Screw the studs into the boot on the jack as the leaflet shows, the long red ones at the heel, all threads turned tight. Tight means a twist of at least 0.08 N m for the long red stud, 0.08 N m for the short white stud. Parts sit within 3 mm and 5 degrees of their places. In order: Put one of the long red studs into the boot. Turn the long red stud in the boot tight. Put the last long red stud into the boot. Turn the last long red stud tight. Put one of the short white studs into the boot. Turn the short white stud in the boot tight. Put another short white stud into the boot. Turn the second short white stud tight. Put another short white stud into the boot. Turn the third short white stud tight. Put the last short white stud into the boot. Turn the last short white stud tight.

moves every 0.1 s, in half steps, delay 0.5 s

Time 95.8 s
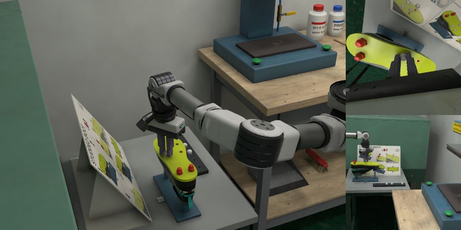C531 R486692515500600500415500553015e539631441

R499500499500628500500
R500500500501628501500
R500500500501628501500
R500500500500628500500
R500500500499628501500
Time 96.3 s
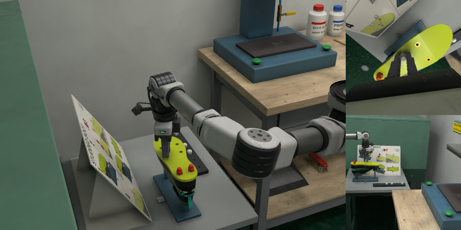C531 R486692515500600500521500598015e537637441

R500500500499628501500
R500500500500628500500e496522501
R500500500500628500500
R500500500500628500500
R500500500500628500500
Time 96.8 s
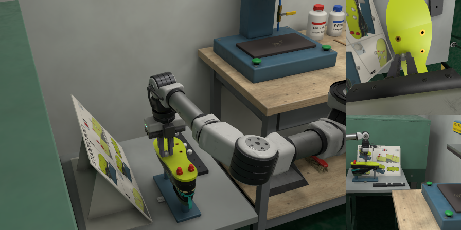C531 R486692515500600500597500523015e537641440

R500500500501628501500
R500500500501630501500
R500500500499626501500
R500500500499604501500
R501500499500576500511
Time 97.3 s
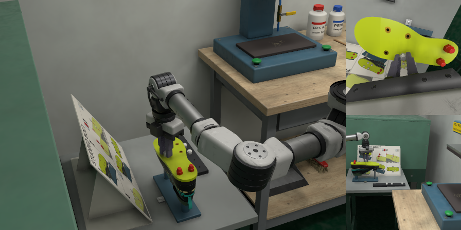C531 R486692515500600500563500423015e536646440

R501500499500550500500
R501500499500530500500
R500500500500514500500
hold
hold
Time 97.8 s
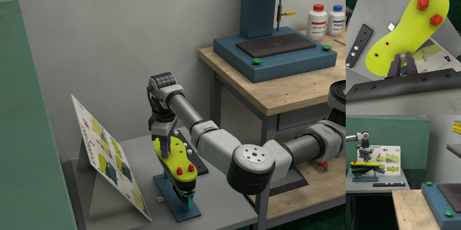C531 R486692515500600500467500406015e535648441

hold
hold
hold
R500500500500452500500e506478495
R500500500500402500500e507460496
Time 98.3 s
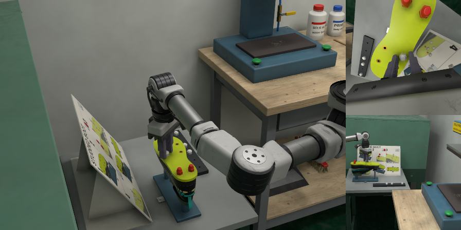C531 R486692515501600500450500414026e535649441

R500500500500374500500
R500500500500372500500
R500500500500372500500
R500500500501372499500
R500500500501372499500
R499500499500372500500
R500498500500372500500
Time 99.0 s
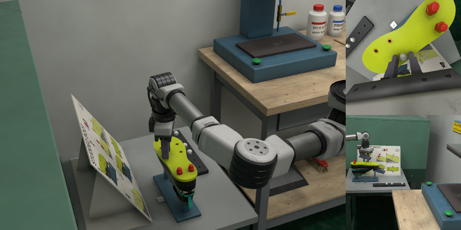C531 R486692515500600500490500400026e536643440

R500498500500372500500
R500500500501372499500
R500500500501372499500e503490500
R500500500500372500500e503498497
R501500501500372500500
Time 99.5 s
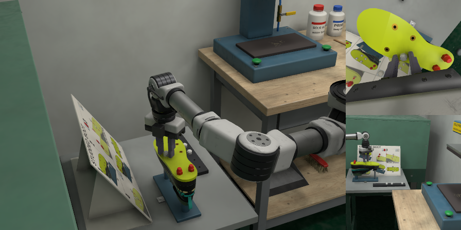C531 R486692515500600500591500458026e537638440

R501500501500372500500
R500500500500372500500
R500500500500372500500
R500500500500372500500
R500500503501372499500
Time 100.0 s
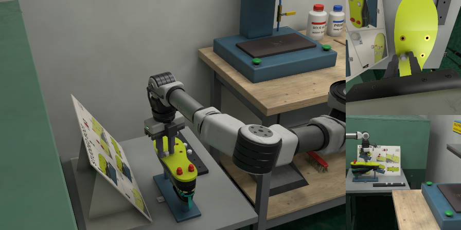C531 R486692515500600500577500564026e538635441

R500500500501372499500e506480503
R500500500500372500500e504488502
R500500500500376500500e499510496
R500500500500396500500e497512497
R500500500500422500474
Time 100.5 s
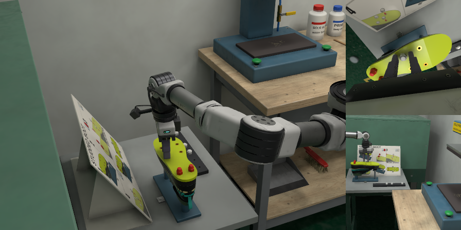C531 R486692515500600500476500597026e539628442

R500500500500450500500
R500500500500470500500
R500500500500486500500
hold
hold
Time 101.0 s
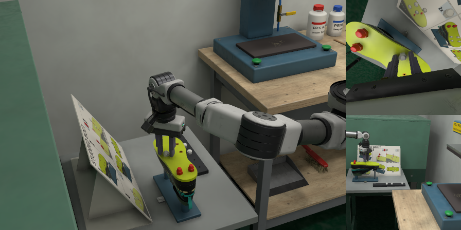C531 R486692515500600500404500527026e539627442

hold
hold
R500500500500550500500
R500500500500600500500
R500500500500626500500
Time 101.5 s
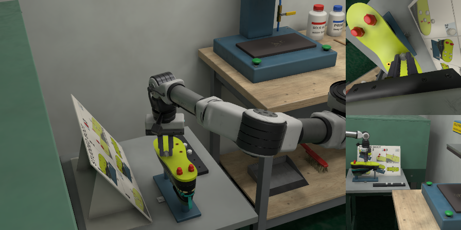C531 R486692515500600500400500501015e540625443

R499500499500626500500
R499500499500628500500
R499500499499628501500
R499500499499628501500e495532494
R497500500499628501500
R497500500500628500500
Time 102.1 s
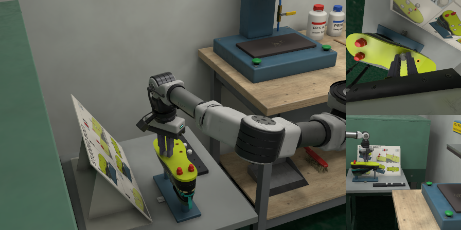C531 R486692515500600500422500562015e539629442

R497500500501628501500
R497500500501628501500
R499500501501628501500
R499500501500628503500
R499500501501628501500
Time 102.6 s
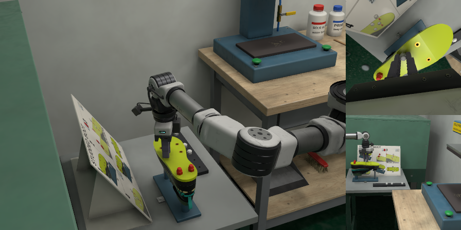C531 R486692515501600499522500598015e537636441

R499500501501628501500
R499500501501628501500
R500500500501628501500
R500500500500628503500
R500500500499628501500
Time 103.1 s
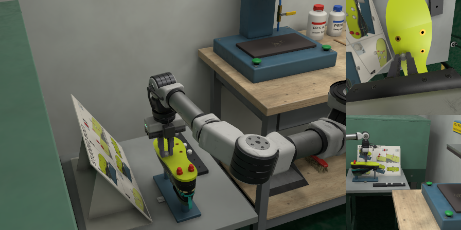C531 R486692515500600500597500523015e537641440

R500500500499628501500
R500500500500628500500
R501500499500624500500
R501500499500604500500
R501500499500578500511
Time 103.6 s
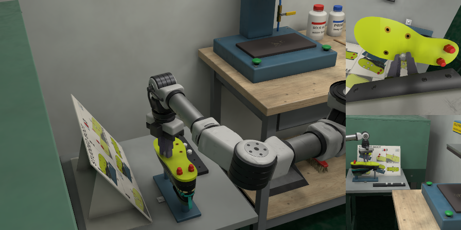C531 R486692515500600500571500430015e536645440

R501500499500550500500
R501500499500530500500
R501500499500514500500
hold
hold
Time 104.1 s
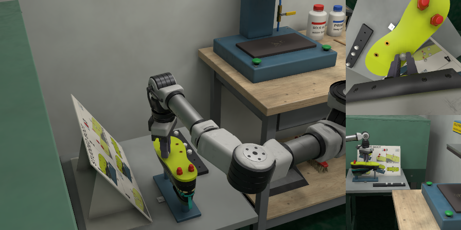C531 R486692515500600500467501405015e536647440

R500500500500500500500
hold
hold
R500500500500450500500
R500500500500400500500e500498500
R500500500500374500500
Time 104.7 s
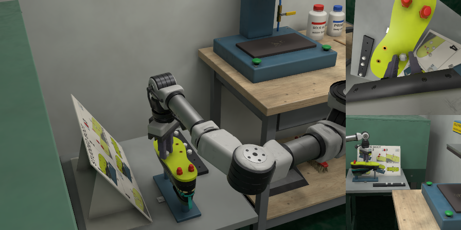C531 R486692515500600500449501414026e536648440

R500500500500372500500
R500500500500372500500
R500500500501372499500
R500500500501372499500
R499500499501372499500
R500500500500372500500
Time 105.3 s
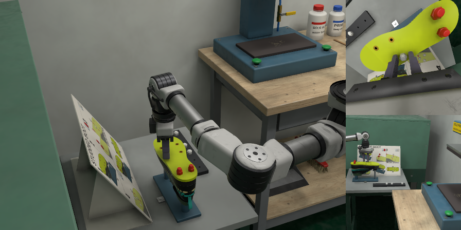C531 R486692515500600500502500400026e536647440

R500500500500372500500
R501500501500372500500e501488501
R500500500501372499500
R499500501501372499500
R500498500500372500500
